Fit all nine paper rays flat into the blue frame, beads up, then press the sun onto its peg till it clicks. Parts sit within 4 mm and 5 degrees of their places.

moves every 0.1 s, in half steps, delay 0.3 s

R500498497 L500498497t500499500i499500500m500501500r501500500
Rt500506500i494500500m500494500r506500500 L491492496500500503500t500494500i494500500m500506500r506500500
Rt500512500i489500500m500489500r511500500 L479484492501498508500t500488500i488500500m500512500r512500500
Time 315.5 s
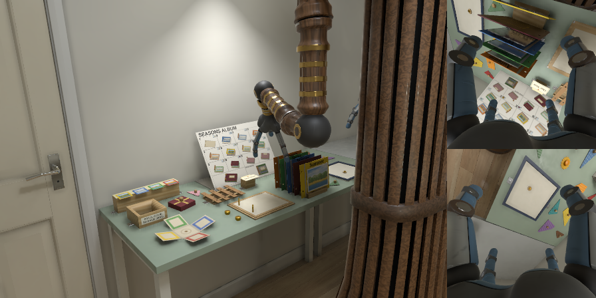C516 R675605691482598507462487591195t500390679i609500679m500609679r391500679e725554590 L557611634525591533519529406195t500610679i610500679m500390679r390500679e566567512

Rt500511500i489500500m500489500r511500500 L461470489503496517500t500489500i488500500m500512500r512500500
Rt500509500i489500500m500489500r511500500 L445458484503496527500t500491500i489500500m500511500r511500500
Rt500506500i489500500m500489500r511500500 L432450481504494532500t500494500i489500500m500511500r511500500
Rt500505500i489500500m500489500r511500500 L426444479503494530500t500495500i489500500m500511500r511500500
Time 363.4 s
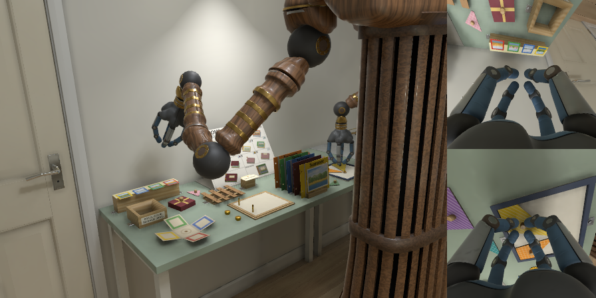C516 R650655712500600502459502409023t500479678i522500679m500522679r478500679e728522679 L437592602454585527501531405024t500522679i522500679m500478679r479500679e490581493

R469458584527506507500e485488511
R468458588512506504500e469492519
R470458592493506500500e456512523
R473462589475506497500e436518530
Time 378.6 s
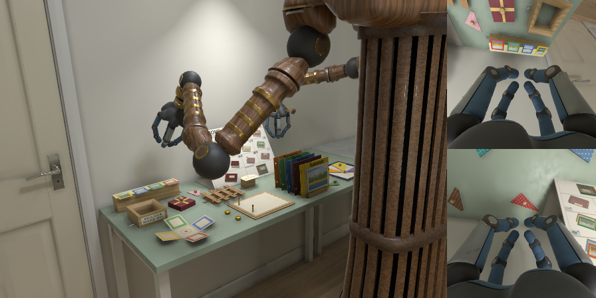C516 R571624741500600500400500501024t500478679i522500679m500522679r479500679e662534693 L436592601454585527501531405024t500522679i522500679m500478679r479500679e490582493

hold
hold
R506500499
R507500500
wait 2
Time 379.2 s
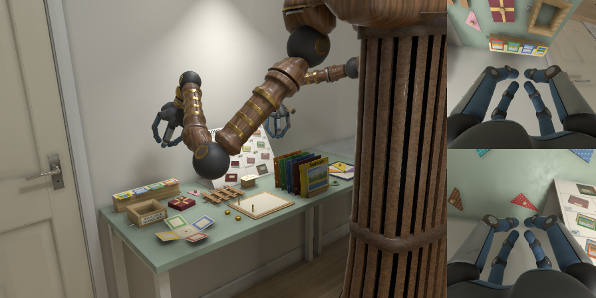C516 R571624741500600500400500501024t500478679i522500679m500522679r479500679e662534693 L436592601454585527501531405024t500522679i522500679m500478679r479500679e490581493

hold
R502512497
R502528494
R504548491
R507564487
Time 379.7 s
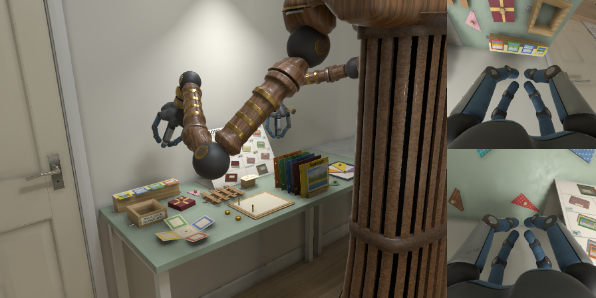C516 R571626741500600500400500501024t500478679i522500679m500522679r479500679e662534693 L436592601454585527501531405024t500522679i522500679m500478679r479500679e490581493

R506578485e482538487
R506584485e479538485
R505580486
R504572488
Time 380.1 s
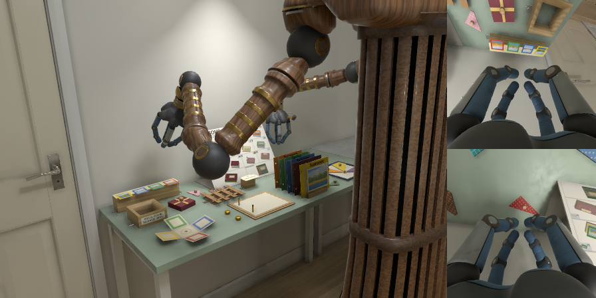C516 R572637739500600499400500501024t500478679i522500679m500522679r479500679e661542690 L436592601454585527501531405024t500522679i522500679m500478679r479500679e490582493

R504558491
R505544494
R504530498
R503522500
